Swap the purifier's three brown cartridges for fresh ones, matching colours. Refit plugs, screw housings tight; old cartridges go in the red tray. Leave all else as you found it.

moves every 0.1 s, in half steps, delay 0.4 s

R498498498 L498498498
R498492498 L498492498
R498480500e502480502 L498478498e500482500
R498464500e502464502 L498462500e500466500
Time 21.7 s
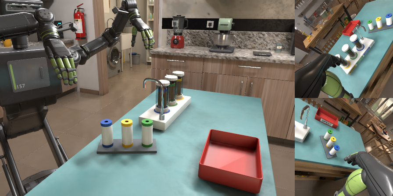C521 R428552444500600500567500426096t515488623i521606624m504606625r487607622l472604602e353517413 L492536539500600500432500574096t515512623i521394624m504394625r487393622l472396602e442533606

R498456498e502458502 L498454500e500460500
R498458498e502460502 L498458498e502462500
R498468498e502464500 L498466498e502470502
R498484500 L498482498
hold
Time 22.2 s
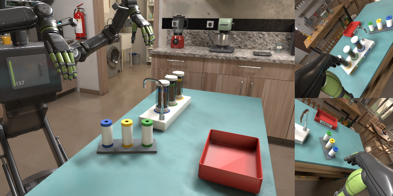C521 R428546445500600500567500426096t515488623i521606624m504606625r487607622l472604602e353513413 L492530539500600500432500574096t515512623i521394624m504394625r487393622l472396602e442529606

hold
hold
R496496498
R496498500502500500500
R502502520514500497500
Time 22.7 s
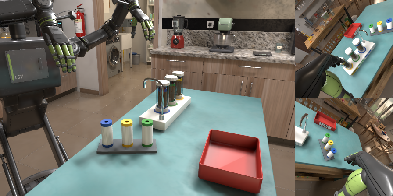C521 R428541444500600500567500426096t515488623i521606624m504606625r487607622l472604602e353506413 L492525539500600500432500574096t515512623i521394624m504394625r487393622l472396602e442522606

R508506545529502493500
R513506575549504489500
R514502599565508490500
R511486617582514492500
R508470630594518495500
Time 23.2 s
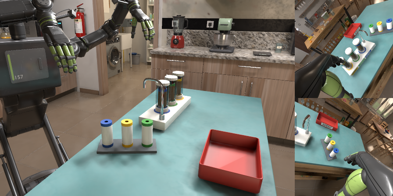C521 R428542448502600507567504426096t515488623i521606624m504606625r487607622l472604602e353507413 L492525539500600500432500574096t515512623i521394624m504394625r487393622l472396602e442522606

R506452626601524502500
R503436616601528510500
R505420594600530517500
R507410578599532523500
R512406557597532527500
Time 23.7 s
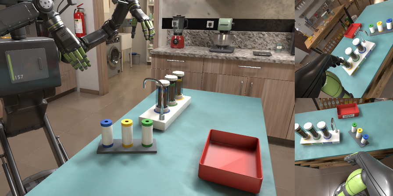C521 R433537481513570570560551438096t515488623i521606624m504606625r487607622l472604602e360519411 L492525539500600500432500574096t515512623i521394624m504394625r487393622l472396602e442522606

R514404541597532531500
R520404520596532537500
R524408504592530539500
R529416485592530541500
R532426473591528544500
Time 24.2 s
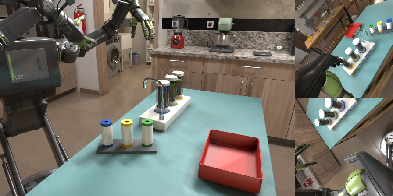C521 R436511504534492593533594496096t515488623i521606624m504606625r487607622l472604602e367531413 L492525539500600500432500574096t515512623i521394624m504394625r487393622l472396602e442522606

R529446467578522537500e483474490
R521464468561516528500e468446485
R519472470553516527500e449408487
R518478474547514526500e428360505
R510484477536508519500e416340530
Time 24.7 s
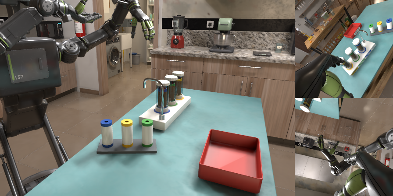C521 R446487501569447549507573568096t515488623i521606624m504606625r487607622l472604602e368534413 L492525539500600500432500574096t515512623i521394624m504394625r487393622l472396602e442522606

R506486475527506513500e434376541
R508490475525508512500e463428534
R510494477523508512500e482458526
R510494479523508512500e488468523
R510494481523508512500e490474521
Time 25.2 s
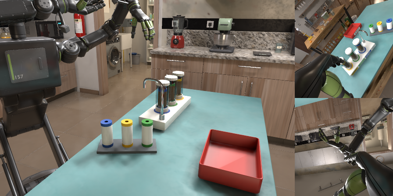C521 R451481492585450518504539592096t515488623i521606624m504606625r487607622l472604602e352505413 L492525539500600500432500574096t515512623i521394624m504394625r487393622l472396602e442522606

R508494481525508512500e492476521
R515498464544512522500e487468527
R524506439572520537500e484458538
R527518425587528544500e482456544
R522532419591532546500e484460548
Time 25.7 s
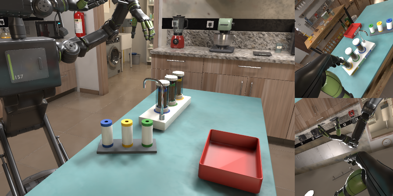C521 R455480486591458500508518598096t515488623i521606624m504606625r487607622l472604602e345492420 L492525539500600500432500574096t515512623i521394624m504394625r487393622l472396602e442522606

R515550422591534544500e485462550
R507560427588536542500e489464553
R495572432589540544500e488462561
R484582439587544544500e489462571
R475580452576544539500e492464579
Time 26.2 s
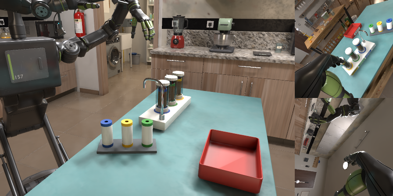C521 R462488467593506465534457583096t515488623i521606624m504606625r487607622l472604602e341482429 L492525539500600500432500574096t515512623i521394624m504394625r487393622l472396602e442522606

R468570463563542532500e495472573
R465568469557540531500e500488538
R453572472555546533500e506508483
R439582474556554539500e512528437
R426584479554558541500e518540420
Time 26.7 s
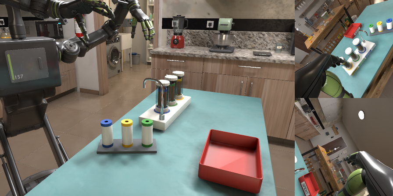C521 R458511451563568463576437515096t515488623i521606624m504606625r487607622l472604602e337473445 L492525539500600500432500574096t515512623i521394624m504394625r487393622l472396602e442522606

R416578484548560542500e520538434
R419560490538554539500
R432540499527542532500
R454522502516526521500
R480508500507512509500
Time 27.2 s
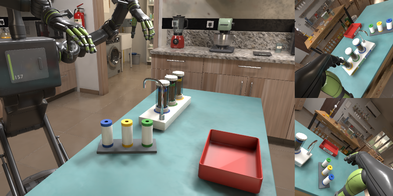C521 R441533445522596486582474449096t515488623i521606624m504606625r487607622l472604602e338477438 L492525538500600500432500574096t515512623i521394624m504394625r487393622l472396602e442522606

hold
hold
hold
R498498500
hold
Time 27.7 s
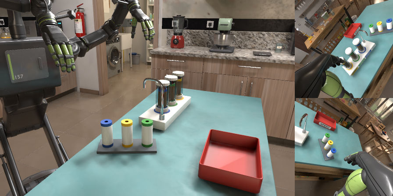C521 R428541445500600500567500426096t515488623i521606624m504606625r487607622l472604602e340479433 L492525539500600500432501574096t515512623i521394624m504394625r487393622l472396602e442522606

R496496498
hold
hold
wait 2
Li501500500r500508501l500501501
Li502500500m501500500r500538496l502520507
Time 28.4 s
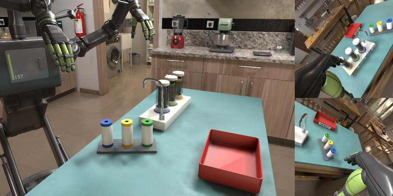C521 R427541444500600500567500426096t515488623i521606624m504606625r487607622l472604602e340479433 L492525539500600500432500574096t515512623i521394624m504394625r487393622l472396602e442522606

Lm502500500r502563471l505552498
Li502500500r502553450l507562471
Lr502526452l505541452
Lr501504473l502513464
Ll500500483
hold
Lr500500499l500499497
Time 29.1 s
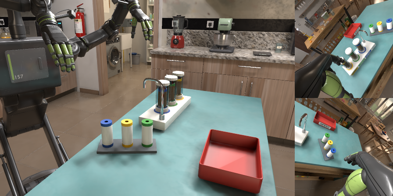C521 R427541444500600500567500426096t515488623i521606624m504606625r487607622l472604602e340479433 L492525539500600500432500574096t515512623i523395624m506394625r489456594l477448599e442522606

Ri501500500r500492501l500499501 Lr500500499l501500498
Ri502500500m501500500r500462496l502480507 Ll501500499
Ri502500500m502500500r502437471l505448498
Rm502500500r502447450l507438471
Rr502474452l505459452
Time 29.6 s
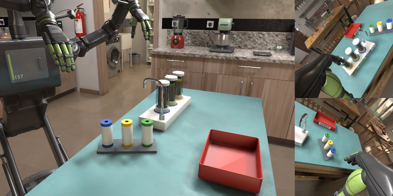C521 R427541444500600500567500426096t515488623i521606624m504606625r487607622l472604602e340479433 L492525539500600500432500574096t515512623i524395624m506394625r490460567l478461561e442522606

Rr501496473l502486462
Rl500500483
Rl500501496
Rr500500499l500501498 B503501504
Rr500500499 B512505515
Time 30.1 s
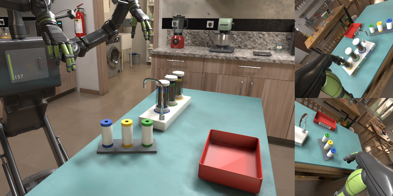C521 R427541444500600500567500426096t515488623i523606624m506606625r489540572l479538569e340479433 L492525539500600500432500574096t515512623i524395624m506394625r490460566l479461560e442522606

Rl501500499 B525510531
R508502495500500500500 B537516546
B546520558
B552523565
B555525568
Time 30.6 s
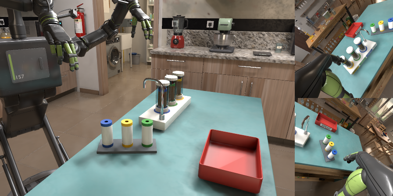C521 R431540446501600500569500428096t515488623i523606624m506606625r490540566l478539560e343479432 L493524542501600500430501572096t515512623i524395624m506394625r490460566l479461560e442522606

B553524567
R494496503 B549522562
B542519554
B533514541
B520508526
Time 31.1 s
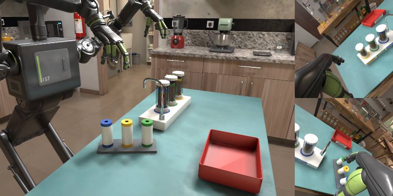C521 R475541456500600500584500446096t515488623i523606624m506606625r490540566l479539560e387479423 L513525564500600500415500553096t515512623i524395624m506394625r490460566l479461560e446523615

B508503510
hold
hold
hold
hold
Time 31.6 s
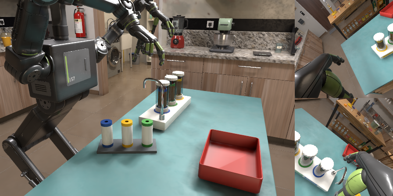C521 R502541470500600500592500460096t515488623i523606624m506606625r490540566l479539560e424479423 L522526582500600500408500539096t515512623i524395624m506394625r490460566l479461560e447522623

hold
hold
hold
hold
hold
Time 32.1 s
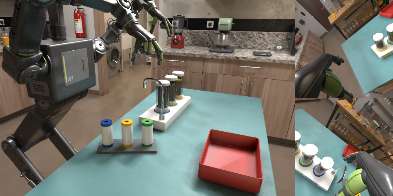C521 R500541469500600500592500460096t515488623i523606624m506606625r490540566l479539560e425479423 L520525582500600500408500539096t515512623i524395624m506394625r490460566l479461560e447522622

hold
L502504496500502500500
L501514492496508502500
L502528482494516505500
L505542467492524505500e534550503
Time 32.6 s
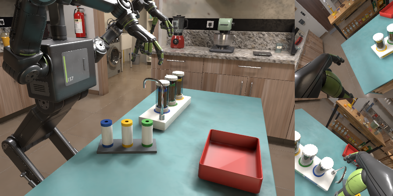C521 R500541469500600500592500460096t515488623i523606624m506606625r490540566l479539560e425479423 L520525582501600500408500539096t515512623i524395624m506394625r490460566l479461560e447522622

L507550449492532505500e552562497
L509550431492540503500e563564490
L506544413496548500500e572560479
L501534401498552498500e577550468
Re502500502 L494524398502550496500e575534463
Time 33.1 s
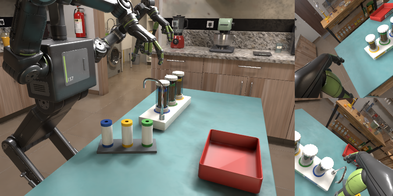C521 R500540470500600500592500460096t515488623i523606624m506606625r490540566l479539560e425479423 L521533577497600495415500552096t515512623i524395624m506394625r490460566l479461560e452529623

L489512403503548494500e568520459
Re504500504 L486504415505542491500e558508460
Re502502504 L486502433505532493500e541500470
L486498455504524496500e528500479
L490496479500512498500e511500491
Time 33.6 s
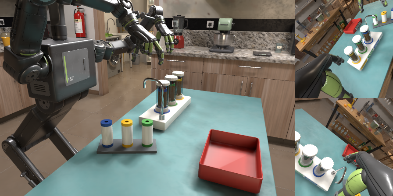C521 R500541469500600500592500460096t515488623i523606624m506606625r490540566l479539560e425479423 L522543552496600496447501585096t515512623i524395624m506394625r490460566l479461560e472544616

hold
L498498500
hold
hold
hold
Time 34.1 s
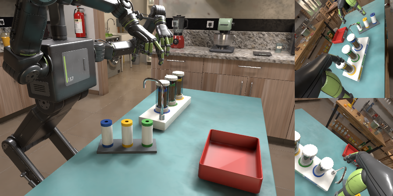C521 R500541469500600500592500460096t515488623i523606624m506606625r490540566l479539560e425479423 L519544539500600500468500595096t515512623i524395624m506394625r490460566l479461560e483545608

hold
L496496496
L494494497
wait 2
L498498500
R496498496t500504501i500494501m500495500 L498498498t500496501i500506501m500505500
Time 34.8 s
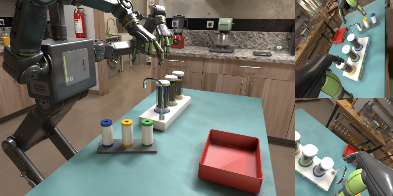C521 R500541469500600500592500460096t515488623i523606624m506606625r490540566l479539560e425479423 L519544539500600499468500595096t515512623i524395624m506394625r490460566l479461560e483545608

R489504485500492500500t500512501i500485501m500488500 L496500484502506500500t500488501i500514501m500512500
R479510470500482500500i501486501m500488500 L497502468502512498500m500512500
R467518445500470500500t500513500i501489500m500488500 L497506444500520498500t500494500i500504500m500505500
R455524426500458500500t500512500i500489500m500488500e450534396 L495510422500526500500t500496500i500501500m500504500
R446530415500452500500t500512500i500496500m500488500e437550384 L495514410500532500500t500490501i500505500m500505500r500500499l500499499
R443532413500450500500t500506500i500496500m500495500e433568384 L497514406500536500500t500497500i500502500m500503500r500500499
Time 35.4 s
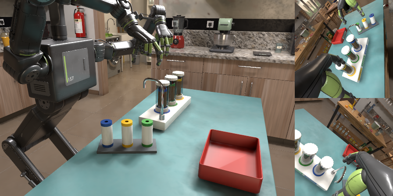C521 R499541468500600500593500464085t515496624i523594626m506598625r490540566l479539560e424480421 L519544537500600500471500596086t515504624i524405626m506402625r490460566l479461560e484545607

R444532415500448502500t500504500i500498500m500499500e429582392 L495514404500536500500r500500501
R444532415500448502500t501519498i499488499m500491498r500500498l500501498e425592405 L495514406500536500500r500500501
R444530415500448502500t500506500i500497500m500496500r500500499l500500499e422596419 L495514406498534500500l500500501
R444532415500448500500t500497500i500501500m500500501r500500501l500500501e422596437 L495514404498534500500
R446540417500448500500t499490501m500504501r500500501l500500501 L495514406500536498500
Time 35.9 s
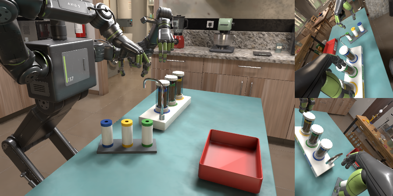C521 R486549447501600500600499505058t515511624i524584626m506583625r490540566l479539560e410491393 L518548514500600500499500600071t515495625i524410626m506409625r490460565l479461559e497548592

R450550422500448500500 L495514406500536498500
R462562441498454500500 L496516416498532500500
R472574462498460500500 L497518428498528500500e509496429
R486562483498472500500 L498522456498516500500
R493542495498484500500 L498522484500508498500
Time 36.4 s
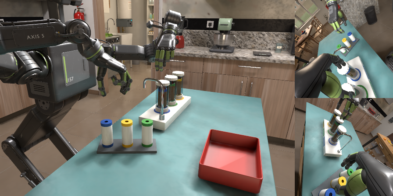C521 R472560423500600501586499552052t515513624i524581625m506581626r490540566l479539560e388517373 L517552488500600501533499595073t515497624i524409626m506409625r490460566l479461560e508549567

R498522502498492500500 L500514498
L498504502498500500500
R498498502500500500500
hold
hold
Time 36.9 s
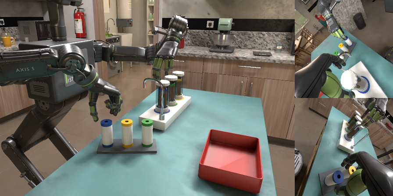C521 R467575415500600500568500573054t515512625i524581625m506581625r490540566l479539560e382530370 L517558474500600501549499587073t515497624i524409626m506409625r490460566l479461560e510550552

hold
L500498504
R501496506 L501500506
hold
L498498504
hold
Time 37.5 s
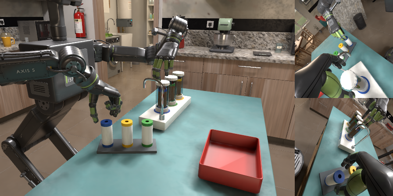C521 R467576415500600500568500573054t515512625i524581625m506582625r490540566l479539560e382531370 L517558473500600500549500587073t515497624i524409626m506409625r490460566l479461560e510550552

hold
L500500502t500494500i500504500m500505500
L502506498
L504512496t500494500i500504500m500505500
L504518496t500495500i500504500m500505500
L504520496t500495500i500504500m501505500
L502518500t500495500i500504500m501505500
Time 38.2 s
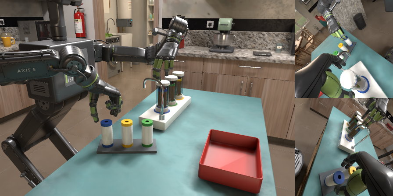C521 R467576416500600500568500573054t515512625i524581625m506582625r490540566l479539560e383530370 L517558474500600500549500587071t515496624i524410626m506410625r490460566l479461560e510551552

L498512502t500496500i500505500m500505500
Lt500496500i500501500m500499500
L500500504t500499500m500501500
L500500504t501487499i499506500m500507499r500500498l500500498
Lt502476495i499513498m500513497r500500497
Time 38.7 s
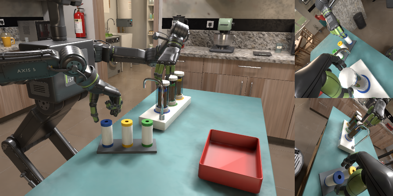C521 R467576416500600500568500573054t515512625i524581625m506582625r490540566l479539560e383530370 L518563472500600500549500587056t515488624i524416626m507417625r490460566l479461560e510553552

Lt502469493i498517498m499516496l501500497
L498498502500492500500r500500497
L498498502500470500500t502469492i498517498m499517496r500500497l501499498
L500500502502446500500m500517496r500500497l501500498
L500500504502424500500r500500497l500500498
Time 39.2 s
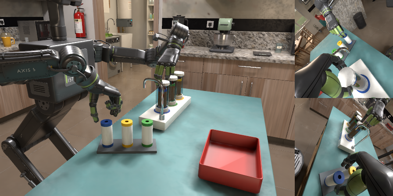C521 R467576416500600500568500573054t515512625i524581625m506582625r490540566l479539560e383530370 L518564472500600500549500587050t515484624i524418625m506419625r490460564l478460558e510554552

L502500504500410500500
L502500504500406500500r500499497l500500498
L500500504502406500500
L500502502502410498500r500499498l500499498
L500502502502418498500
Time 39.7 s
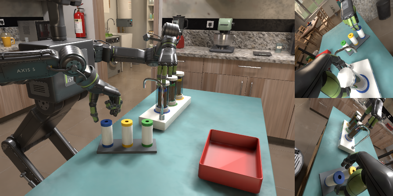C521 R467576416500600500568500573054t515512625i524581625m506582625r490540566l479539560e383530370 L518564472500600500506500600049t510484624i525420625m507419625r490460560l479460555e509554558

L500500502500442500500r499499498l500499498
L500500502500474500500
hold
Lr500498499l500499500
hold
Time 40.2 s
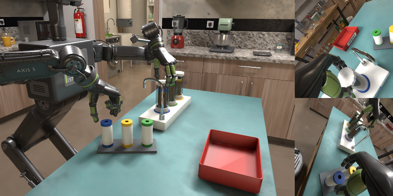C521 R467576416500600500568500573054t515512625i524581625m506582625r490540566l479539560e383530370 L518564472500600499433501574050t514484624i524420625m506420625r490459557l478459552e509550560

hold
L500500502502500502500t502477496i499511499m500511498
L500500500504500504500t501493500i500503500m500503500r500501500
L498500500504502504500t500501500i500499500m500499500
L498502500504502504500t500503500i500496500m500496500
L498502500505500506500t500505499i500494500m500494500l500501500
L498500500504500504500t501509499i499491500m500491500r500501502l501502503
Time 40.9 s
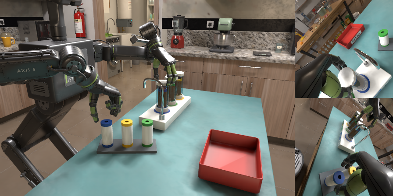C521 R467576416500600500568500573054t515512625i524581625m506582625r490540566l479539560e383530370 L518564472500600499428500569050t514485624i524420626m506420625r490457556l478458551e509549559

L507502491504502504500t501507500i499496500m500496500r500502506l501503504
L516504480504502504500t501503500r500501505l501501505
L507502469l500501503
L496498462t501496500i500501500r500499504
L502498456t502491501l500500502
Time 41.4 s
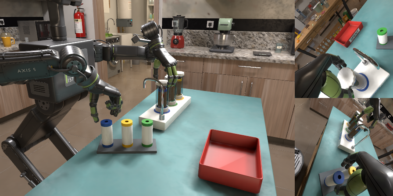C521 R467576416500600500568500573054t515512625i524581625m506582625r490540566l479539560e383530370 L518564472496600504428495570063t514492624i525413626m506414625r490458556l478459552e510548557

L516498456t500489501r500500502l501500502
L533498469t497487501r500500502
L545498484t494486500r500501501l501500502
L549498505t492489500r500501501
L544498524t489494499r500501501l500500501
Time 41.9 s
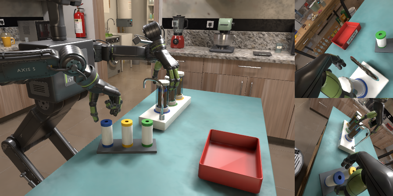C521 R467575416500600500568500573054t515512625i524581625m506582625r490540566l479539560e383530370 L518565464494600506429491570074t518502624i524412626m506412625r490459564l478461557e510547547

L532498539t489500499
L517500547t490506500
L499500548t494510500
L480498546t497513500
L465498533t501514500
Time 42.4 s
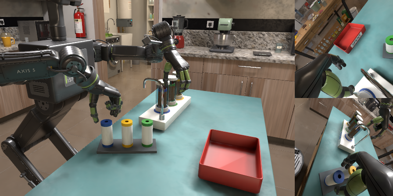C521 R467576415500600500568500573054t515512625i524581625m506582625r490540566l479539560e383530370 L529565459494600506429491570056t519483624i524412626m506412625r490460566l479461560e510546544

L456498520t504513500e498498524
L454496500t508511501
L456496484t511506501
L465496469t511501501
L478496458t510496501
